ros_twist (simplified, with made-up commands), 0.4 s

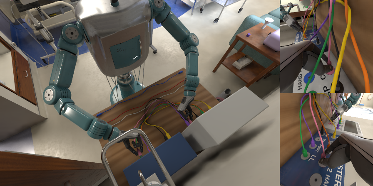R 655 -226 918, 82 0 -57, 0 100 0, 2, tips 15 35 125, 16 59 126, 6 45 63. L 653 113 848, 82 0 -57, 0 100 0, 2, tips 15 -35 124, 15 -60 126, 7 -45 62. Base. Camera 728 -239 1582, -45 24 -86, 51 86 -3

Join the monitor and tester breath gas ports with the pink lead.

right_twist: {linear: {x: 0.017, y: -0.003, z: 0.004}, angular: {x: 0.00, y: 0.00, z: 0.00}}
right_gripper: {position: 0.000}
right_thumb: {thumb_x: 0.000, thumb_y: 0.000, thumb_z: 0.000}
right_index: {index_x: 0.000, index_y: 0.000, index_z: 0.000}
right_middle: {middle_x: 0.000, middle_y: 0.000, middle_z: 0.000}
left_twist: {linear: {x: 0.017, y: 0.002, z: 0.005}, angular: {x: 0.00, y: 0.00, z: 0.00}}
left_gripper: {position: 0.000}
left_thumb: {thumb_x: 0.000, thumb_y: -0.003, thumb_z: -0.001}
left_index: {index_x: 0.001, index_y: 0.003, index_z: 0.000}
left_middle: {middle_x: 0.000, middle_y: 0.000, middle_z: 0.000}
cmd_vel: {linear: {x: 0.000, y: 0.000}, angular: {z: 0.000}}
